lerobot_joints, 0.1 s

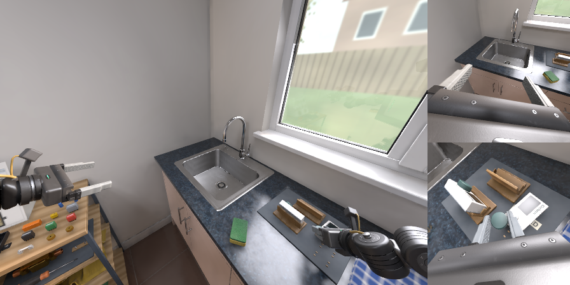R joints 85 73 -114 128 -25 -47 -65, 512 -387 73, 72 3 -70, 4 -100 0, 35. L joints 1 68 39 135 -65 -2 -91, 472 403 330, 83 -44 -35, -52 -83 -19, 110. Torso joints 813. Base. Camera 141 6 629, 89 7 -45, 7 -100 0
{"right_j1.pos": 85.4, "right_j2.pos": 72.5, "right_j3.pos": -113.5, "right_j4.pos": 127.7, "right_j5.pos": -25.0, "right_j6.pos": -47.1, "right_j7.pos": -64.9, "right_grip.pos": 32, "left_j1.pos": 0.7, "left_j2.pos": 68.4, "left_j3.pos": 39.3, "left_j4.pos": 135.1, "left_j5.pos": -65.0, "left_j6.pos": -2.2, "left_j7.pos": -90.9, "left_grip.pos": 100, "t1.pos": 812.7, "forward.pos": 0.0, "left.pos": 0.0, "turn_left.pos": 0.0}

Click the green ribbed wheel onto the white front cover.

{"right_j1.pos": 86.5, "right_j2.pos": 76.3, "right_j3.pos": -112.3, "right_j4.pos": 125.9, "right_j5.pos": -25.7, "right_j6.pos": -42.2, "right_j7.pos": -67.7, "right_grip.pos": 0, "left_j1.pos": 0.7, "left_j2.pos": 68.4, "left_j3.pos": 39.3, "left_j4.pos": 134.9, "left_j5.pos": -65.1, "left_j6.pos": -2.1, "left_j7.pos": -91.1, "left_grip.pos": 100, "t1.pos": 812.7, "forward.pos": 0.1, "left.pos": 0.0, "turn_left.pos": 0.0}
